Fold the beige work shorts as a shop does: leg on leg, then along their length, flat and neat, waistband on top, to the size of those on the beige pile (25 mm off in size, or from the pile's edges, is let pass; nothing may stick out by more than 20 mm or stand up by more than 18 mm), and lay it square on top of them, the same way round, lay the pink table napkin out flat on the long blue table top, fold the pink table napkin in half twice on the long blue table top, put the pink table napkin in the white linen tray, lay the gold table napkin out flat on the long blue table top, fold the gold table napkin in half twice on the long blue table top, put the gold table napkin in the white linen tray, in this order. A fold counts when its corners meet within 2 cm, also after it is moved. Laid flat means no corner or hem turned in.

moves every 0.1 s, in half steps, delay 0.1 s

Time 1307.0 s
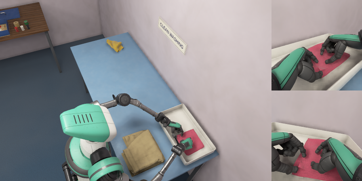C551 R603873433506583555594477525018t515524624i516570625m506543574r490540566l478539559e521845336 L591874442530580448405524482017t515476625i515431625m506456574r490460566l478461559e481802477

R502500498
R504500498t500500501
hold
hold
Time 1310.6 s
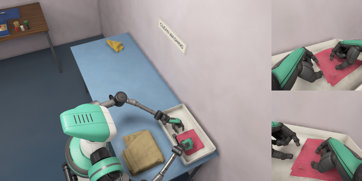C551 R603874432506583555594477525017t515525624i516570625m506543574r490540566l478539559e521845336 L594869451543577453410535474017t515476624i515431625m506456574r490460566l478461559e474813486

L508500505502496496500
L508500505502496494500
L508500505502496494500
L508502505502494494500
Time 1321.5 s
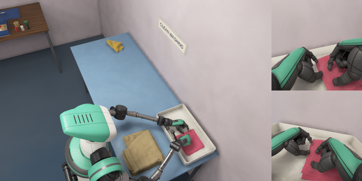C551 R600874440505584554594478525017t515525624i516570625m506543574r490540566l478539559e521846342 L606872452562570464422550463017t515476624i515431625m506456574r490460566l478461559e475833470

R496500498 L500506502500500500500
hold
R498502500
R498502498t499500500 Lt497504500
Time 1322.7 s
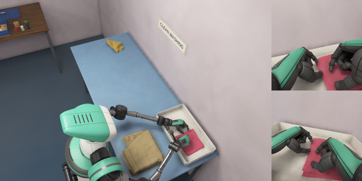C551 R598874439505584554594478525017t515525625i516570625m506543574r490540566l478539559e520847340 L606872452562570463422550463017t515476624i515431625m506456574r490460566l478461559e475833470

R496502498
L500506502
hold
Rt498497500
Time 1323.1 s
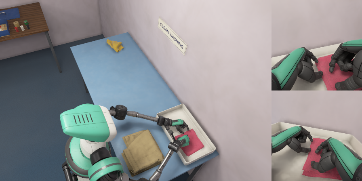C551 R597874439505584554594478525017t515525624i516570625m506543574r490540566l478539559e520847340 L606872452562570463422550463017t515476624i515431625m506456574r490460566l478461559e475833470

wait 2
R500500500t498496501
R500496500
R500492500502498498500 L500504502
R500490502 L498502502502500500500
R502488500t500501500
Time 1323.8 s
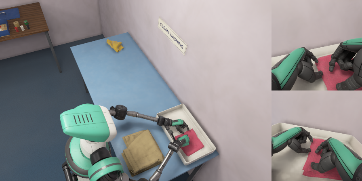C551 R597873439505584555594477526020t514522625i516570625m506543574r490540566l478539559e520847339 L606872452562570463422550463017t515476624i515431625m506456574r490460566l478461559e475834470

R502486500t501502499 L498500502
R504488496498496500500t501503499 L498498502
R504490494498494498500 L498496502t498504501
R506490494498492498500 L498496500
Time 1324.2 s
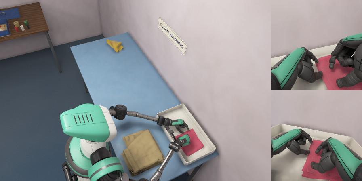C551 R598870438504584554593477527018t514524624i516570625m506543574r490540566l478539559e520846339 L605871452562570464422550464018t514477624i515431625m506456574r490460566l478461559e475834471

R504492494 L498494500t499502501
R505494492500496500500
R505496490498496500500 L498494500t500499500
R505494490498494500500 L498494500t502497499
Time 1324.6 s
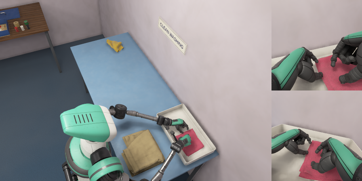C551 R599869437503584554592477531018t514524624i516570625m506543574r490540566l478539559e521845337 L605871452562570464422550464020t513479625i515431625m506456574r490460566l478461559e474834472

R505494490 L498496500
R505496490500496498500 L498496498
R505496490500496498500 L498496498
R505496490498496500500 L498496500
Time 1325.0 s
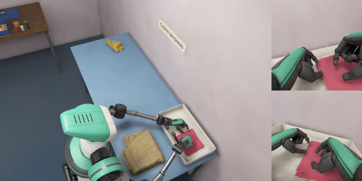C551 R600868435502585553591477534018t514524624i516570625m506543574r490540566l478539559e522843336 L605870452562570464422550464017t515476624i515431625m506456574r490460566l478461559e474834473

R505496490498496500500 L498496500
R503496490 L498496500
R503496490500496500500 L498496500
R505496490 L496496500
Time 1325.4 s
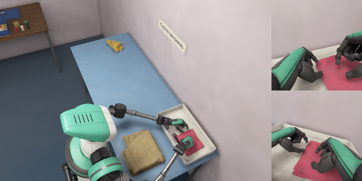C551 R601867432500585552590477537018t514524624i516570625m506543574r490540566l478539559e523842334 L604869452562570464422550464017t515476624i515431625m506456574r490460566l478461559e473834474

R505498490498496500500
R505498490498496498500 L498498500
R505498490 L498498498
R505498488500496500500 L498498498500500502500
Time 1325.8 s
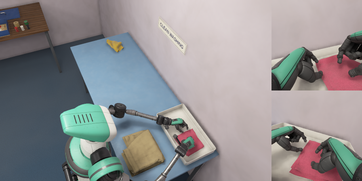C551 R602867430499586552589477540018t514524624i516570625m506543574r490540566l478539559e524841333 L604869452562570464422550464017t515476624i515431625m506456574r490460566l478461559e473834474

R505498490500496500500 L498498498500502504500
R505498490500496498500 L498496498500502504500
R503500490 L496498500500502506500
R503500490498496500500 L496498500500502506500
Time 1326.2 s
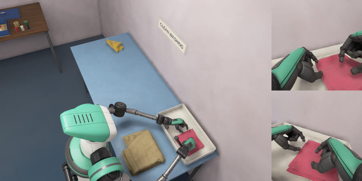C551 R603867428499586551588476542018t514524624i516570625m506543574r490540566l478539559e524840332 L603869452559572463420548464017t515476624i515431625m506456574r490460566l478461559e473832476

R505500490 L496498500500502506500
R505500488500496500500 L498498498500502506500
R505500488 L498498500503502508500
R503500490500498498500 L496498500503502508500
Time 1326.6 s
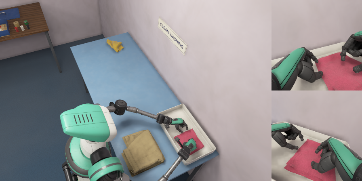C551 R604867425497586551587477544018t514524624i516570625m506543574r490540566l478539559e524839331 L603869452556574463417545466017t515476624i515431625m506456574r490460566l478461559e474828478

R503500490500498498500 L496498500500502506500
R503500490500496500500 L496498498500502506500
R505498490 L496498500500502506500
R505498490498498500500 L496498500500502506500
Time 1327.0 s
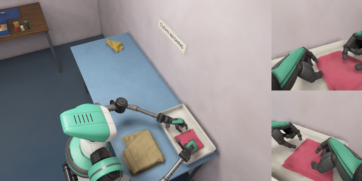C551 R605867423497586551585476546018t514524624i516570625m506543574r490540566l478539559e524839330 L602869452551577463415541467017t515476624i515431625m506456574r490460566l478461559e476823479

R503502488498498498500 L494498498500502506500
R503502488500496498500 L494496498500502506500
R503500488 L494498500500502506500
R505500490500498500500 L496498500500502506500
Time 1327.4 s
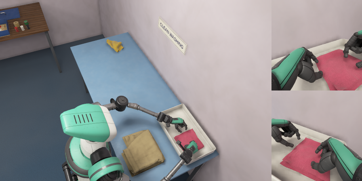C551 R606868421496587550584476548018t514524624i516570625m506543574r490540566l478539559e524839329 L601869452548579462413538468017t515476624i515431625m506456574r490460566l478461559e476819480

R503500490500498500500 L496500498500502506500
R503500490 L496500498500502506500
R503502488500498500500 L496498500500502506500e508472499
R505502490498496498500e504492494 L494498498500502506500e508472497
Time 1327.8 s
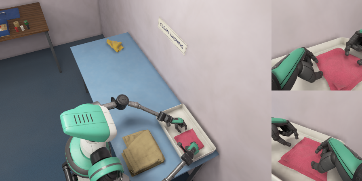C551 R607868419496586550584476549018t514524624i516570625m506543574r490540566l478539559e524838328 L600869452544582462411534470017t515476624i515431625m506456574r490460566l478461559e478814480

R505502490 L494498496500502506500e506476498
R505500490500498500500 L496498496500502506500e506478496
R503502488500498500500 L494498500e508480497
R503500488 L494498500502500504500e504482500
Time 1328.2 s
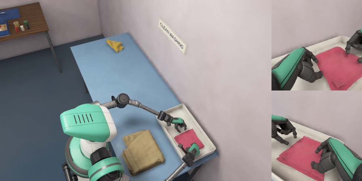C551 R608868416495587549583476551018t514524624i516570625m506543574r490540566l478539559e525837327 L599869452540583462409530471017t515476624i515431625m506456574r490460566l478461559e479809480

R503500488500498500500 L494496500502502506500e502484498
R503502490500496500500 L494500498500502506500e504488496
R503502492 L496498500500500504500e502492500
R502502494 L496500498500500504500e500498502
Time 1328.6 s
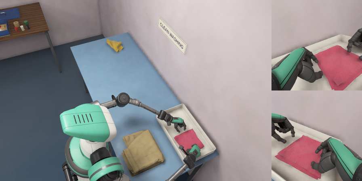C551 R609869414495587549581475552018t514524624i516570625m506543574r490540566l478539559e525837327 L597869452537585462408527472017t515476624i515431625m506456574r490460566l478461559e480806479

hold
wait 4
R500500500
L500500498
R500500498 L500500494e498510502
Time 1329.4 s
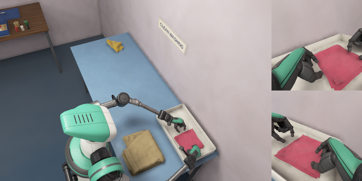C551 R609869413495587549581475553018t514524624i516570625m506543574r490540566l478539559e525837327 L597869452535586462408526472017t515476624i515431625m506456574r490460566l478461559e479806480

L499498490e496514502
R500500496 L499500490e498512502
L499498488
R500502496 L497502488
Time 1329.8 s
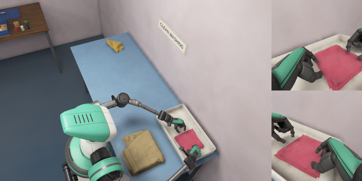C551 R609869413495587549581475553018t514524624i516570625m506543574r490540566l478539559e525837326 L597868450535586462408526472017t515476624i515431625m506456574r490460566l478461559e479808480

R502500498 L499498488
R502500496 L497498488
R500500498 L499498486
R500500496 L499498488
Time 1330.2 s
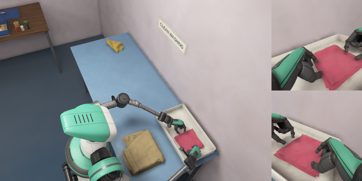C551 R609869412494587549581475553018t514524624i516570625m506543574r490540566l478539559e525837326 L597869447535586462408526472017t515476624i515431625m506456574r490460566l478461559e479808480

R500502498 L499500488
R502502496 L499500490
L499500488
R502500498498500500500 L497500488
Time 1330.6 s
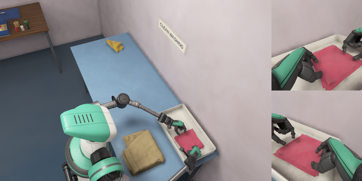C551 R609870412494587549581475553018t514524624i516570625m506543574r490540566l478539559e525837326 L597869445535586462408526472017t515476624i515431625m506456574r490460566l478461559e479809479

R500500498 L497500488
R500502498 L499500488
R500504496 L499500488498502498500
R502504496 L499500488
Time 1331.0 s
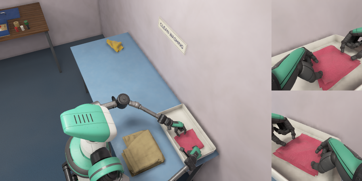C551 R610870411494587548581476553018t514524624i516570625m506543574r490540566l478539559e525837326 L596869443535586462408526472017t515476624i515431625m506456574r490460566l478461559e479810479

L499502488500500500500
R500504498 L499504488
R500504498 L497508492
R500504500 L497508492
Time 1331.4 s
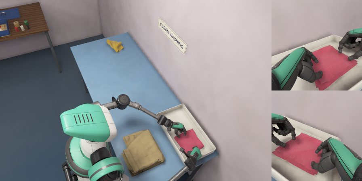C551 R610871411494587548581476553018t514524624i516570625m506543574r490540566l478539559e524838326 L596869440536585461408526472017t515476624i515431625m506456574r490460566l478461559e480811478

R500502500 L500508494
R500504500 L500508496
L500508498
R498502500
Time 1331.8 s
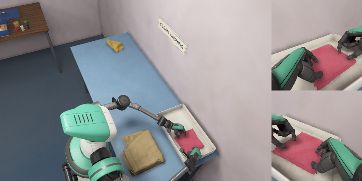C551 R610872410494587548581476553018t514524624i516570625m506543574r490540566l478539559e524838326 L596872439535585462407526472017t515476624i515431625m506456574r490460566l478461559e480813478

L500502500
hold
R500498500 L498500500
hold
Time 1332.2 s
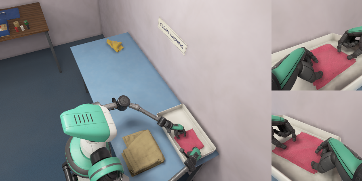C551 R610873410494587548581476553018t514524624i516570625m506543574r490540566l478539559e524838326 L596872439536585462408526472017t515476624i515431625m506456574r490460566l478461559e480813477

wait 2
R500500500
R500502500
R500504500
hold
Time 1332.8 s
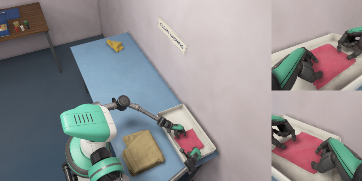C551 R610873410494587548581476553018t514524624i516570625m506543574r490540566l478539559e524838326 L596872439536585462408526472017t515476624i515431625m506456574r490460566l478461559e480813477

R500502500
R500502500
R500504500t501500500
hold
Rl501500501
Rt500499501
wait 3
Rt499498500
hold
hold
Rl500499500 L500502500
Rt498498500
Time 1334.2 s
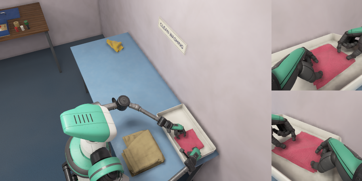C551 R610873410495587548581476553017t516525624i516570625m506543574r490540566l479539560e524838327 L596872439536585462408526472017t515476624i515431625m506456574r490460566l478461559e480813477

hold
R498504500t498497500l500500499 L500502500
hold
R500504498
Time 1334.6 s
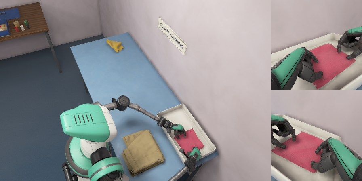C551 R610873411495587548581476553017t515525624i516570625m506543574r490540566l479538560e524838327 L596873439536585462408526472017t515476624i515431625m506456574r490460566l478461559e480814477

hold
Rt498497501
Rl501501500
hold
Rt498496501 L502502500
Rl500500501
L500502500
Rt498496500 L500502500
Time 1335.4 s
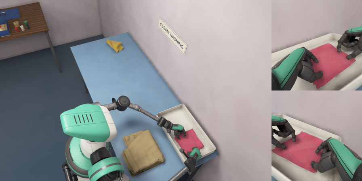C551 R610873410494587548581476553017t515525625i516570625m506543574r490540566l479539560e524838327 L596873439536585462408526472017t515476624i515431625m506456574r490460566l478461559e480814477

hold
hold
L500502500
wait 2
Rt497496500l501500500
hold
L500500502t499501500
Rl500500499 L498500504
Rt498496501
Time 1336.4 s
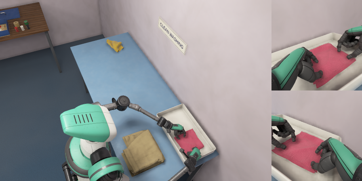C551 R610873410494587548581476553018t515524624i516570625m506543574r490540566l479539560e524838327 L596873439535585462407526472016t516475624i515431625m506456574r490460566l478461559e480814477

L500500502
L498500502
L498500504
L498502504t498501501
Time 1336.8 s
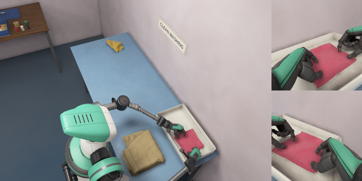C551 R610873410494587549581476553018t515524624i516570625m506543574r490540566l479539559e524838327 L595873440536585462408526472016t516475624i515431625m506456574r490460566l478461559e479814478

L498502504
L498500504
Rl500500501 Lt498502500
L498502506
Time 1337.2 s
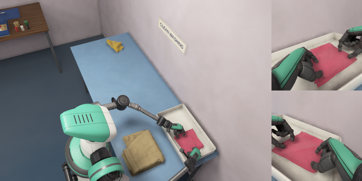C551 R610873410494587549581476553018t515524625i516570625m506543574r490540566l479539559e524838327 L595873440536585461408526472016t516475625i515431625m506456574r490460566l478461559e479814479

hold
Rl501500500 L498500504t497503500
L498500504
hold
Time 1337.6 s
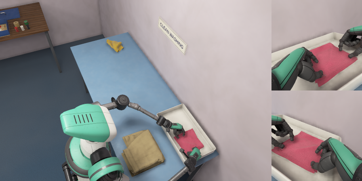C551 R610873410494587549581476553018t515524625i516570625m506543574r490540566l479539560e524838327 L595873441536585462408526472016t516475625i515431625m506456574r490460566l478461559e478814479

L500500502
Lt497502500
Rl500499500 L500502500
L500502500
Rt497496500
R500502500 L500498500
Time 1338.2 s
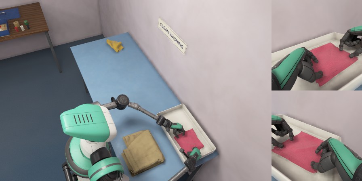C551 R610873410494587549581476553018t515524625i516570625m506543574r490540566l479538560e524838327 L595873442536585461408526472017t515476625i515431625m506456574r490460566l478461559e478814480

R500498500l500501500 L500494500
R498492500 L500490500
R498490500 L500486500
R498488500t499499500 L500486500t501499500
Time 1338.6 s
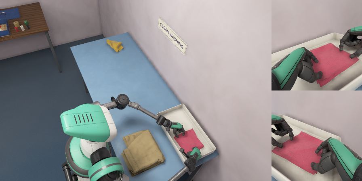C551 R610872411494587548582476553021t513521624i516570625m506543574r490540566l478539560e524838326 L595872442535585462407526472018t513477625i515431625m506456574r490460566l478461559e478813480

R498486502t502502500 L500486500
R498486502t502503500 L498486502500498500500t502499500
R498488502500502500500t502503500 L498486502500496502500t501499500
R498488502500504500500 L498488502500496502500
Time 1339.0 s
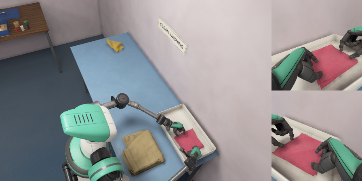C551 R610870411494587548581476553020t514522625i516570625m506543574r490540566l478539560e525837326 L594869442536585462408526472018t514476625i515431625m506456574r490460566l478461559e478812481

R498488502498504500500 L500486502502496502500
R498488502 L498488504
R498490502500502500500 L496490504500498502500
R498492504500504500500 L496492506500496502500
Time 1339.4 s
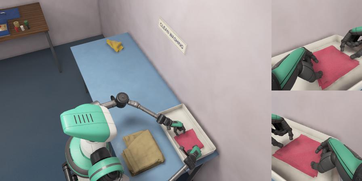C551 R609867411496588548583476551018t515524625i516570625m506543574r490540566l478539560e525837325 L594867443535586464408525469017t515476625i515431625m506456574r490460566l478461559e478810482

R498492504498504500500 L497490508
R496490504498504500500 L497490508502496502500
R496490502 L495492508
R496490504500502500500 L496492506
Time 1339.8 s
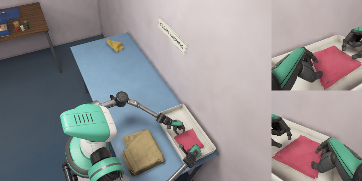C551 R609866412497588547584477549018t515524625i516570625m506543574r490540566l478539560e525836325 L594865445535587465409524467017t515476625i515431625m506456574r490460566l478461559e477809483

R498492504500502500500 L497492508500498500500
R498492504500502500500 L497492508500496502500
R498492504498502500500 L495492508
R498490504498502500500 L494492506502498502500
